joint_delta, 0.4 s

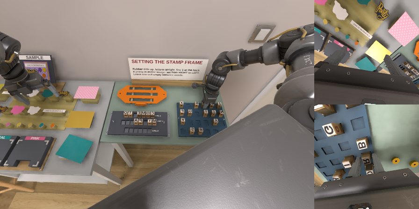R joints 78 65 -118 96 -52 -9 -121, 403 -502 33, 0 0 -100, 86 -50 0, 33. L joints 94 2 -133 30 -68 38 118, 701 236 205, 1 0 -100, -10 -100 0, 110. Torso joints 839. Base. Head -28 55. Camera 114 -35 717, 50 -27 -82, -47 -88 0

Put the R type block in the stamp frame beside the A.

R499500500499502500499467 L500500499499500501500500 B500500500
